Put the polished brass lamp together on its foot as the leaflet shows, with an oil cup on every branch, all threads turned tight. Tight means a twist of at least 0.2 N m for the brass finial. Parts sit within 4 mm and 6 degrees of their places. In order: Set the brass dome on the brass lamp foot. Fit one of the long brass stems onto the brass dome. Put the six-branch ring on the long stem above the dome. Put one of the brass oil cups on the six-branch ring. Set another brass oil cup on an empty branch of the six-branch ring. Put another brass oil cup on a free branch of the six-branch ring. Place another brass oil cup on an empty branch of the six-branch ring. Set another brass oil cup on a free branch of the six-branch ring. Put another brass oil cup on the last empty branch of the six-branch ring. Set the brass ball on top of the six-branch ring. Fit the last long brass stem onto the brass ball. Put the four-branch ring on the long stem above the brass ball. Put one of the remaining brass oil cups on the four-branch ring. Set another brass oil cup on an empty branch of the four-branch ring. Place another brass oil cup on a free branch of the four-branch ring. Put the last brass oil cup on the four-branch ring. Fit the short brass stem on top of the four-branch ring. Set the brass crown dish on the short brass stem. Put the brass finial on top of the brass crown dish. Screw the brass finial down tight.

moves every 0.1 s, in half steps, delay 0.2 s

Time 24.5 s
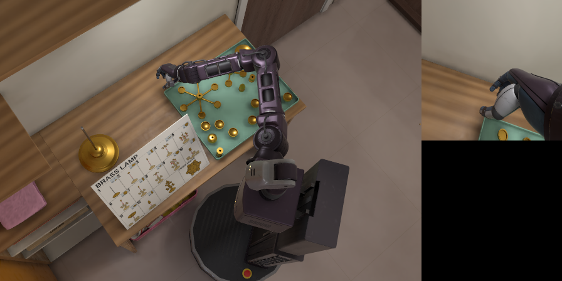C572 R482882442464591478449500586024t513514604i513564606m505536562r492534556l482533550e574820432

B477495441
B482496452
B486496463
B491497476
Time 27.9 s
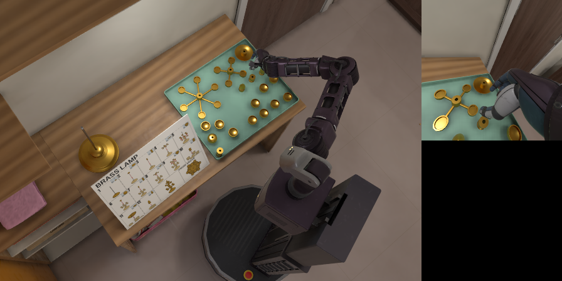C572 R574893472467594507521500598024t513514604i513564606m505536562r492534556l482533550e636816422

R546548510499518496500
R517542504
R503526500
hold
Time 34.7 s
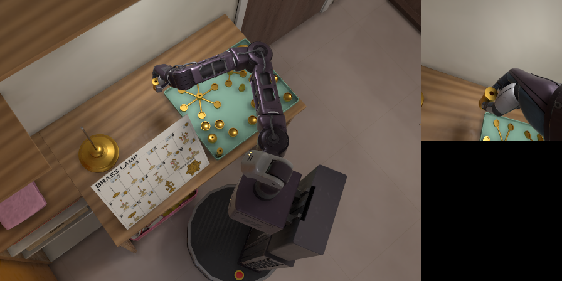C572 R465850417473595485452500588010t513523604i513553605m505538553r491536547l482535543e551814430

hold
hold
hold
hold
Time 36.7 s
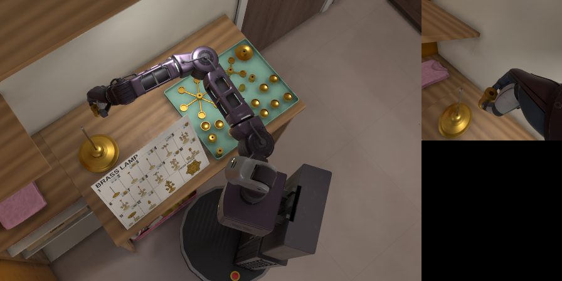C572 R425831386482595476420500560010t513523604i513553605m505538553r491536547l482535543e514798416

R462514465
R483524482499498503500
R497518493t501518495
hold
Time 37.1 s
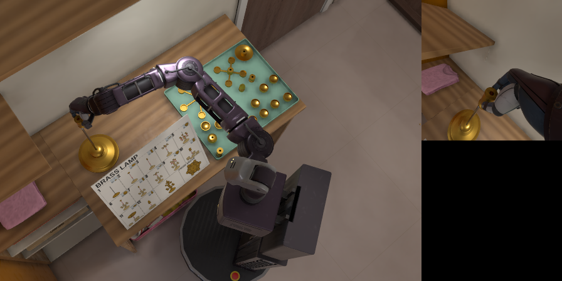C572 R415833376483595475416500555010t513523604i513553605m505538553r491536547l482535543e503798406

R501498497
hold
hold
hold
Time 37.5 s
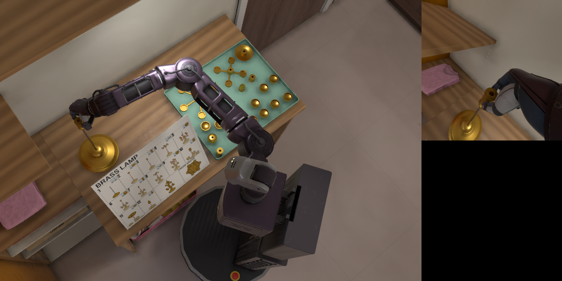C572 R414834376483595474416500555010t513523605i513553605m505538553r491536547l482535543e502800406

R501504497e503496501
R500512496
R500522496
R501532497
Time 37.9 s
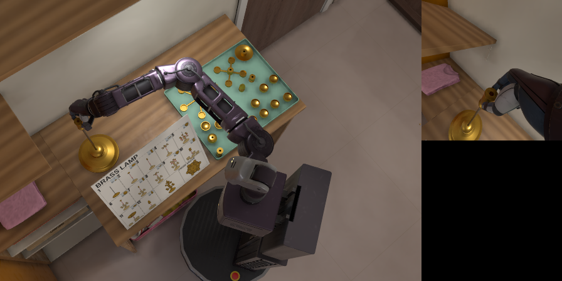C572 R414836376483595474416500555010t513523605i513553605m505538553r491536547l482535543e502800406

R501552497
R503572497
R503590497
R502600499e497546499
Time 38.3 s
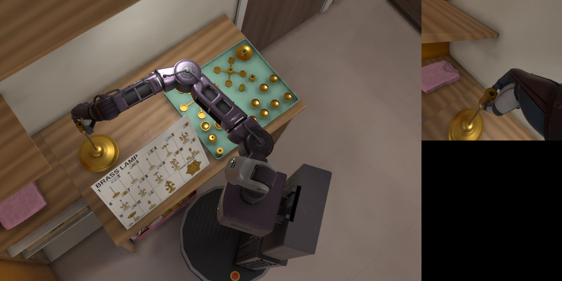C572 R414845376483595474416500555010t513523605i513553605m505538553r491536547l482535543e502803406

R502606499e493548494
R501606497e494554492
R501608497e498558490
R502606499e492558484
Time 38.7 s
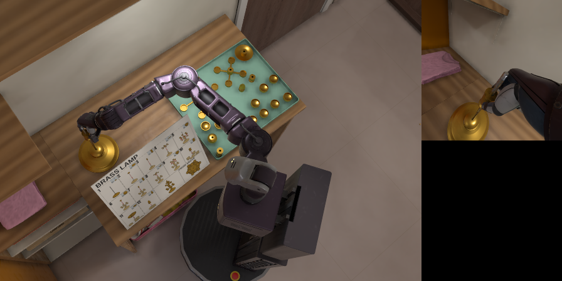C572 R414866376483595474416500555010t513523605i513553605m505538553r491536547l482535543e501813406

R502606499e496556482
R502600499
R501578497
R501552497t502514496i503486495
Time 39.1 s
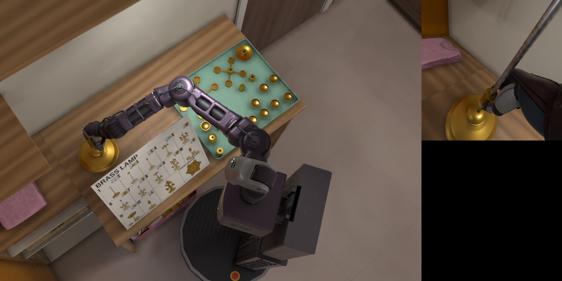C572 R414889376483595474416500555010t513523605i513553605m505538553r491536547l482535543e500825403

R502526499t501505499i501495499
R504510498t500499500i500501500
Rt500497500i499503500
Rt500495500i500505500
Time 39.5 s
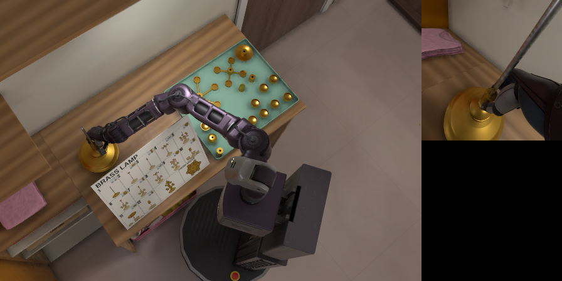C572 R414899376483595474416500555012t513522605i513554606m505538553r491536547l482535543e500833399

Rt500492499i500509499m500498503r500500503l500499503
Rt500495500m500500505r500499503
Rt500498500i500504500m500500505r500498506l500498505
Rm500500505l500499502
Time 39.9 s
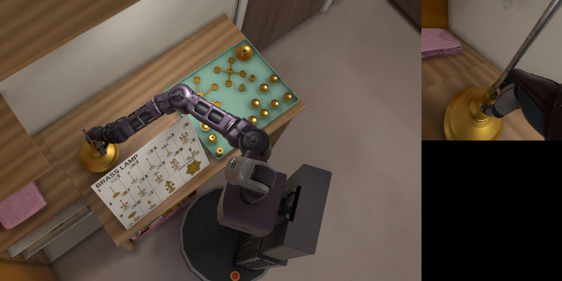C572 R414899376483595474416500555022t513515604i513562605m505537555r491535549l482534545e500833399

R503488503m500499504r500500503
R509470509m500499504r500500502l501500501
R521458526r500500502
R537460547500502500500
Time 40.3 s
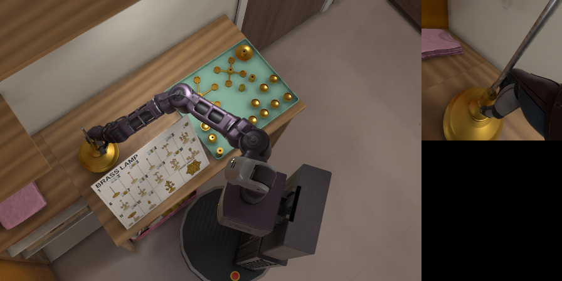C572 R414898376483595474416500555022t513515605i513563605m505537560r492534553l482533547e500833400

R555470563500508500500t500497500i500503500l500500501e553472557
R572480570498518501500l500500502
R580490569498526501500
R585494569498530501500
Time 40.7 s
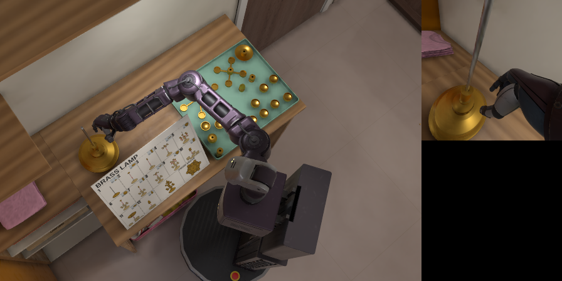C572 R423891387481595475419499558023t513514605i513564605m505536562r492534555l482533548e507827409

R586498566498530501500
R586496566498532501500e579492538
R587498565498532501500e577488533
R586498566499532503500e577486528
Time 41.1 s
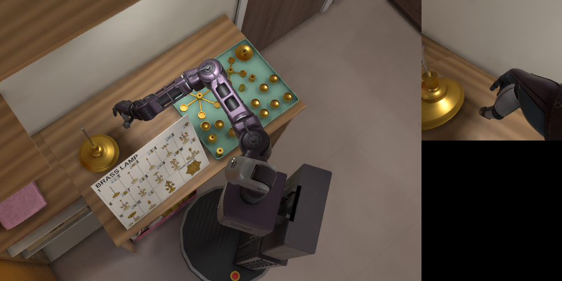C572 R440889403475594478433500574026t513513605i513566605m505536562r492534555l482533550e524826420

R586498566499532503500
R586496566499532503500
R586498566498532501500
R586498568498532501500
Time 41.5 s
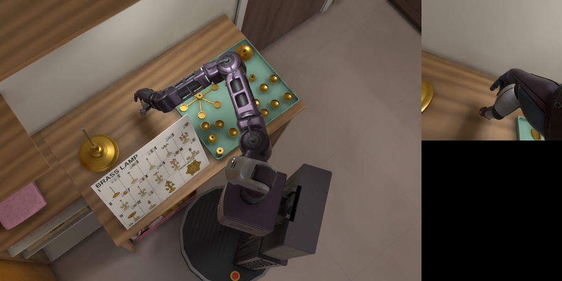C572 R460889419468593484455499589026t513513605i513566605m505536562r492534555l482533550e544823428

R586498566499532503500
R586496566499534503500
R588500563499534503500
R590504557501534502500
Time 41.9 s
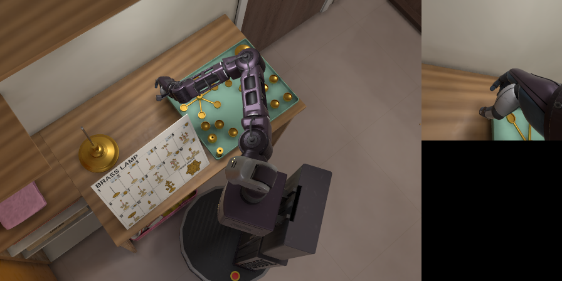C572 R475888433464593490474500597026t513513605i513566605m505536562r492534555l482533550e556821429

R592512548501536502500
R594520536501538502500
R592530517502536504500
R589542492502536504500
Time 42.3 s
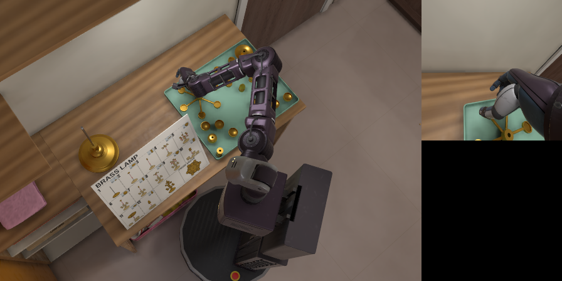C572 R494890445460592500500500600026t513513605i513566605m505536562r492534555l482533550e569817429

R580556477501532502500
R565566468501528502500
R543564474501520502500
R520552486
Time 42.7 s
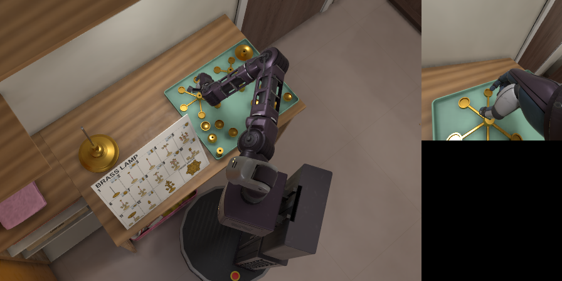C572 R512900444459591510524500597026t513513605i513566605m505536562r492534555l482533550e573816428

R505538496
R500520496
hold
hold
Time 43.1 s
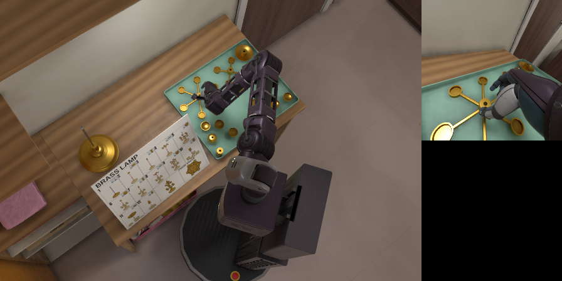C572 R516910442459590513530500595026t513513605i513566605m505536562r492534555l482533550e569822428

R496510495e501514497
R495520494e505524496
R499526494t500502500i500499500e502528495
R500528496t500506500i500495500e502526495
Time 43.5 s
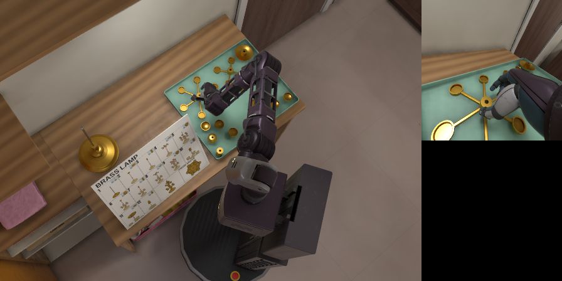C572 R516912441459590513530500595026t513513605i513566605m505536562r492534555l482533550e569823428

R498532496e497528495
R499526498t500506500i500495500e496522495
Rt500505500i500495500e499510498
Rt500505500i500495500
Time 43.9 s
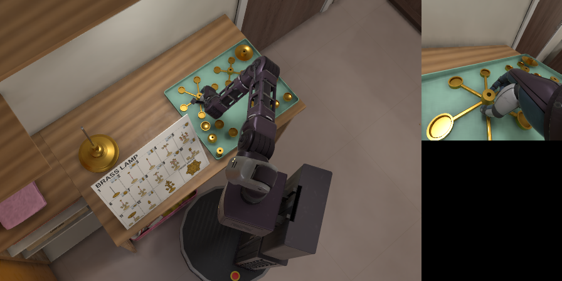C572 R516918441460591513530500595018t513518605i513561605m505536562r492534555l482533550e568830427

Rt500505500i500499500
Rt500506500
Rt499506499
Rt499503499i500496499
Rt500514496i502484496m500500499r500500499l500500499
Rt502524491i504474491m500500497r500500497l500500498
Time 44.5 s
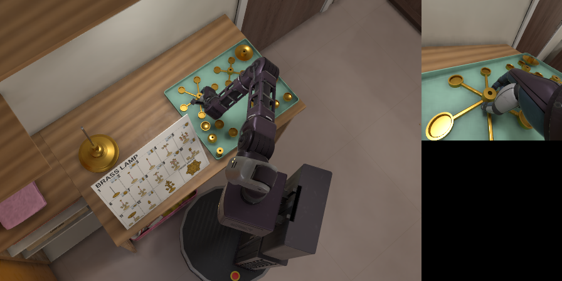C572 R516919441460590513530500595013t513522605i513560606m505536562r492534555l482533550e568830427

Rt502526489i504474490l501500498
Rt501523491i502477492m500500497l501501498
Rt501525490i502475490m500500497r500500498l501501498
Rt502522492i503477492r500500498
Rt502513496i502486496m500500497r500500498l500500498
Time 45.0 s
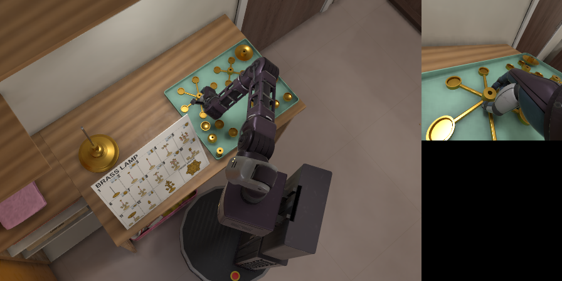C572 R516919441460590513530500595011t513524604i513558605m505537558r492534552l483534547e568830427

R499496498t501516495i499483495r500500498l500500498
R499492498t501513496i499486496m500500498r500500498
R499490498t503514496m500500498r500501498l500500498
R500486500r500501498
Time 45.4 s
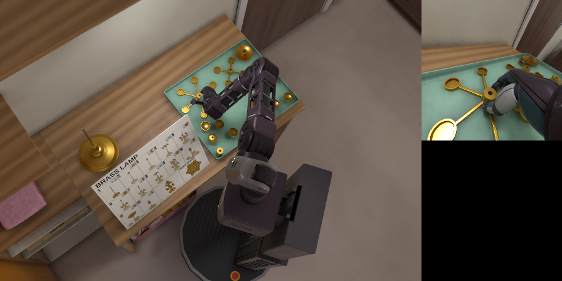C572 R516918441460591513530500595011t512524604i512558605m505537555r492534550l482534545e568830427

R499472498t504517495i503483495m500501498l500501499
R497454497500498500500t503520494i503480494r500501499
R482430490500494500500t503523492i504477492
R465416485500488500500t504525490i505475491l500501499
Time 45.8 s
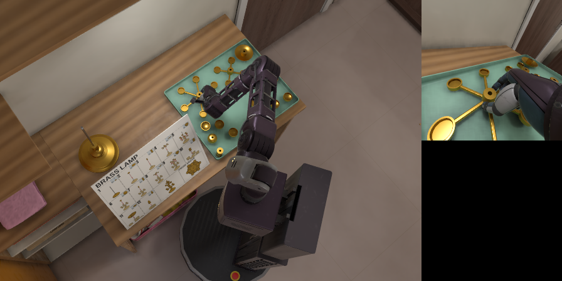C572 R516915441460591513530500595011t513524604i512558605m505537553r492535548l482534543e569828427

R442416478500480500500t504527489i505472489
R426422473500476500500t504529487i503471487
R420428469501474502500t507528488i498471487
R420428469501472502500t512528488
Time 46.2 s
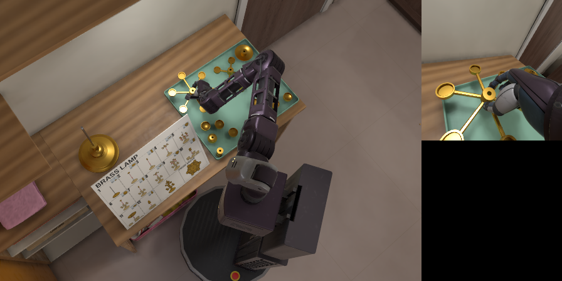C572 R505897436459591507518500598010t508525604i516557606m505538553r492536547l482535542e571820428

R422426470500472500500t510529487i505472488r500501499
R421424468500474500500
R424426464501474502500
R425424462501472502500t500529487i505472488
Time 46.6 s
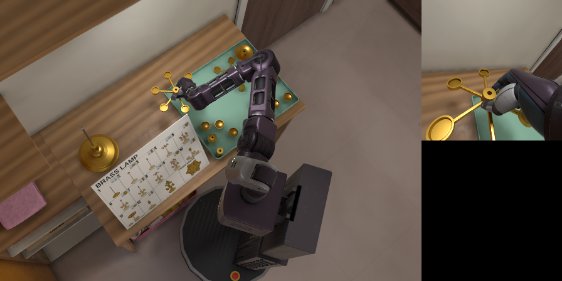C572 R490884431458591500500500600011t516524605i512557605m505538553r492536547l482535542e568821428

R428424458500472500500
R431422455500472500500e454506501
R434424451501472502500e451488503
R436422448501472502500e446472503
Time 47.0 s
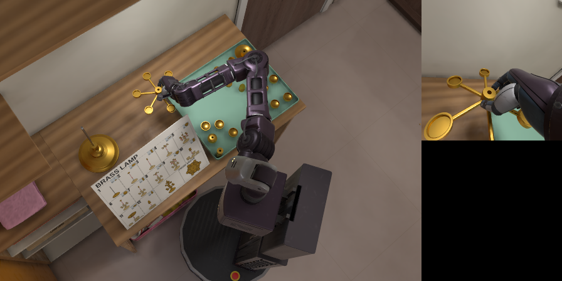C572 R473867421459591491478500598011t514524604i514558606m505538553r492536547l482535542e558824429

R440420446500472500500e446460503
R442420445500472500500e445458499
R440422442501472502500t507528488e440460495
R437428439501474502500e437456492
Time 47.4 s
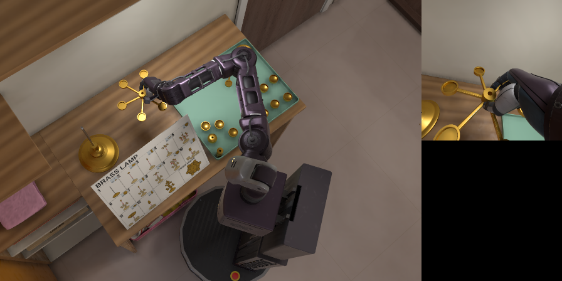C572 R460852410462591483459500591010t511525604i515558606m505538553r492536547l482535542e545817429

R430436435498474501500
R427444437498478501500t508529488
R422456435501480502500
R417464435501484502500e425428462
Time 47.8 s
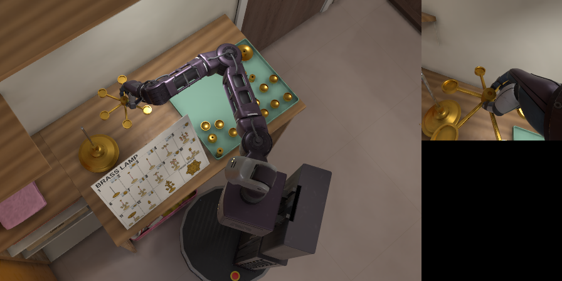C572 R445839397466591476443500582011t513525604i515558606m505538553r492536547l482535542e530810425

R413476436501486502500e428408454
R414482443501490502500e427438448
R416496442501492502500
R422506450501494502500
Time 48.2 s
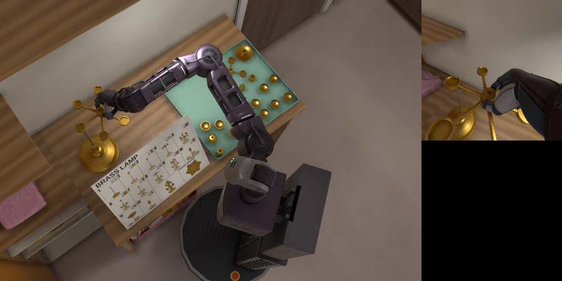C572 R429835385468591473435500576011t515524605i515558606m505538553r492536547l482535542e518799418

R446518463
R473522479
R492514493499500503500
R501502497
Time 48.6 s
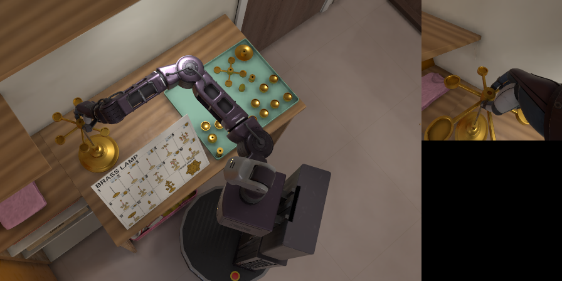C572 R415838375469591472432500574011t516524605i515558606m505538553r492536547l482535542e503799406

hold
hold
hold
hold
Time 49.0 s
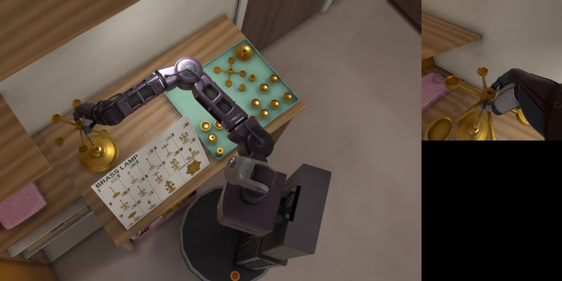C572 R415839375469591472432499574011t516524605i515558606m505538553r492536547l482535542e503800406

R504502498
R506508499
R506512499
R504514498
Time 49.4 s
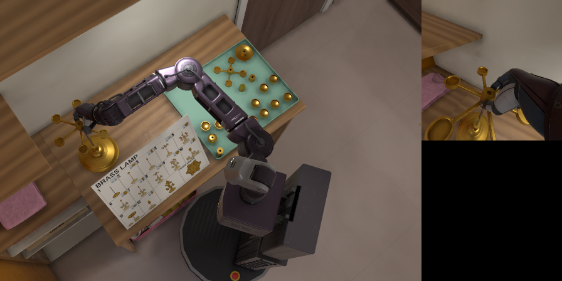C572 R415840375469591472432499573011t516524605i515558606m505538553r492536547l482535542e503800406

R503528497500502500500
R503544497500504500500
R501564497500504500500e495528498
R502580499500504500500e491536495
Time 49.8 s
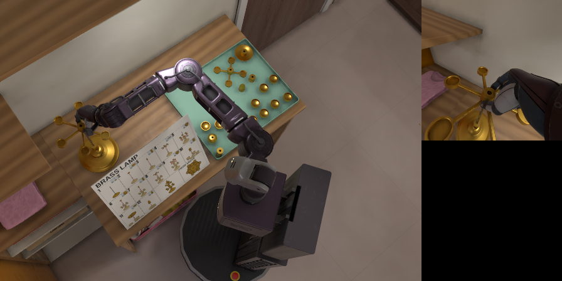C572 R415845376468591472433500574011t516524605i515558606m505538553r492536547l482535542e503803407

R504590498501504502500e492544497
R502594499501506502500e495552494
R502594499500506500500t503529487e493554490
R502592499500506500500e488554484
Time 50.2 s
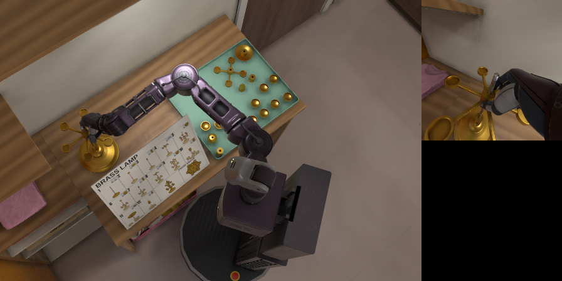C572 R415863376467591473435499576011t516524605i515557605m505538553r492536547l482535542e501810406

R501590497e490552483
R502580499501504502500e495548485
R502562499e496536486
R502544499500502500500t503523491i502478492
